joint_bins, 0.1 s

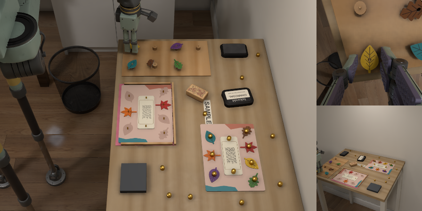R joints -102 98 78 128 77 94 -18, 521 219 28, 0 0 -100, -16 -99 0, 36. Torso joints 568. Base. Camera 602 -820 1016, 0 61 -79, 100 0 0

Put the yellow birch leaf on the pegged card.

128 128 128 128 128 128 128 51 128 128 128 128
